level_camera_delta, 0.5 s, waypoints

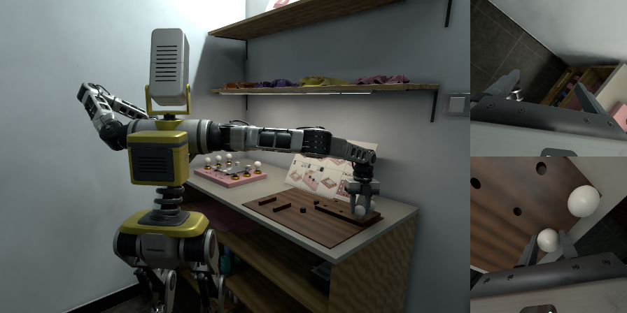R 468 439 967, 0 100 0, 100 0 -5, 40. L -467 325 1377, -30 94 16, 48 0 88, 110. Base. Camera 493, 0 22 97, 100 1 0

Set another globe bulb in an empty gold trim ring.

R496482504500497500496 B500500500
